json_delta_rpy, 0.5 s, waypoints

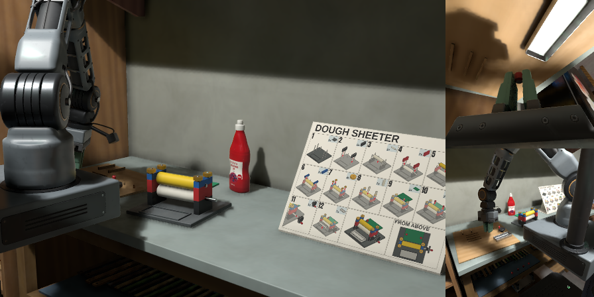R 354 303 78, -11 13 -98, -76 -65 0, 12. Base. Camera -605 -1067 483, 74 64 -22, 66 -75 0

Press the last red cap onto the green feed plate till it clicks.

{"arm": {"position": {"x": 81.6, "y": -179.1, "z": 22.3}, "rotation": {"roll": -0.3, "pitch": -0.1, "yaw": 0.1}, "grip": 0.00}, "base": {"forward": -0.1, "left": 0.0, "turn_left": 0.0}}
